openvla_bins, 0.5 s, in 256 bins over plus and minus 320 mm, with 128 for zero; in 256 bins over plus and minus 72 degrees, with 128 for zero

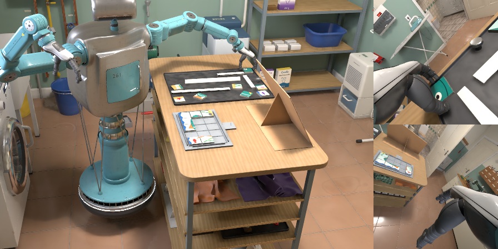R -467 -189 1629, -2 86 52, 90 24 -36, 96, tips 15 -12 123, 21 106 124, 4 106 125. L 373 -348 2571, -2 86 52, -99 4 -10, 65, tips 16 -7 124, 24 -87 125, 6 -86 125. Base. Camera 1050, 2 -86 -52

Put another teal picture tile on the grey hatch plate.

128 128 128 128 128 128 255 128 128 128 128 128 128 128 128 128 124 128 128 128 128 128 172 128 128 128 128 128 128 128 128 128 128 128 128
